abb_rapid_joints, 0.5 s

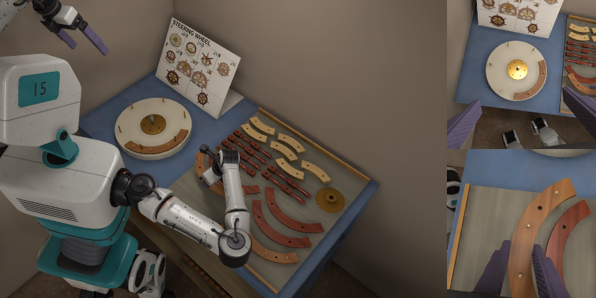R joints 92 113 -96 132 -79 71 -41, 288 -370 85, 20 32 -93, 85 -53 0, 35. L joints 142 19 -84 66 -55 106 -131, 417 51 530, 27 -25 -93, -23 -95 19, 128. Torso joints 360. Base. Camera -451 -595 1311, 59 14 -80, 23 -97 0
T_ROB_R: MoveAbsJ [92.4,112.6,-96.2,132.3,-79.2,70.8,-41.1], vmax, fine, tool0;
T_ROB_R: g_MoveTo 35.2;
T_ROB_L: MoveAbsJ [142.0,18.5,-84.4,65.8,-55.0,105.8,-131.0], vmax, fine, tool0;
T_ROB_L: g_MoveTo 128.0;
Set_torso [360.4];
Set_base [0.0,0.0,0.0];

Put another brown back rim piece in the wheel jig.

T_ROB_R: MoveAbsJ [92.5,87.0,-87.1,130.0,-85.6,71.9,-2.1], vmax, fine, tool0;
T_ROB_R: g_MoveTo 0.0;
T_ROB_L: MoveAbsJ [142.0,18.6,-84.4,65.8,-55.0,105.8,-131.0], vmax, fine, tool0;
Set_base [-0.1,-0.1,0.0];
